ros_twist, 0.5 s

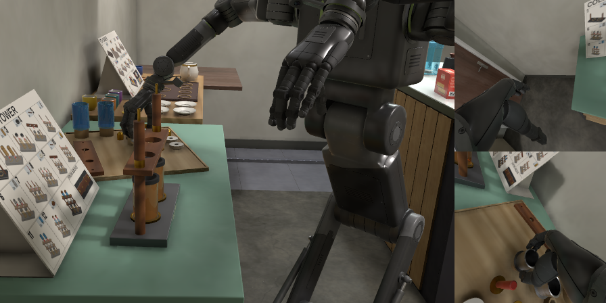R 211 -615 70, 0 0 -100, 100 -6 0, 49, tips 15 15 124, 24 78 126, 6 78 125, -10 40 66, -21 39 60. L 510 199 345, 0 0 -100, -100 0 0, 96, tips 15 12 123, 21 -106 124, 4 -106 125, -13 -107 122, -28 -104 102. Base. Camera 1139 632 528, -70 -65 -31, -69 72 4

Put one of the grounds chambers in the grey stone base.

right_twist: {linear: {x: 0.000, y: 0.000, z: 0.000}, angular: {x: 0.00, y: 0.00, z: 0.00}}
right_gripper: {position: 0.023}
right_thumb: {thumb_x: 0.000, thumb_y: 0.009, thumb_z: 0.000}
right_index: {index_x: 0.000, index_y: -0.014, index_z: 0.000}
right_middle: {middle_x: 0.000, middle_y: -0.015, middle_z: 0.000}
right_ring: {ring_x: 0.000, ring_y: 0.000, ring_z: 0.000}
right_little: {little_x: 0.000, little_y: 0.000, little_z: 0.000}
left_twist: {linear: {x: 0.000, y: 0.000, z: 0.000}, angular: {x: 0.00, y: 0.00, z: 0.00}}
left_gripper: {position: 0.096}
left_thumb: {thumb_x: 0.000, thumb_y: 0.000, thumb_z: 0.000}
left_index: {index_x: 0.000, index_y: 0.000, index_z: 0.000}
left_middle: {middle_x: 0.000, middle_y: 0.000, middle_z: 0.000}
left_ring: {ring_x: 0.000, ring_y: 0.000, ring_z: 0.000}
left_little: {little_x: 0.000, little_y: 0.000, little_z: 0.000}
cmd_vel: {linear: {x: 0.000, y: 0.000}, angular: {z: 0.000}}
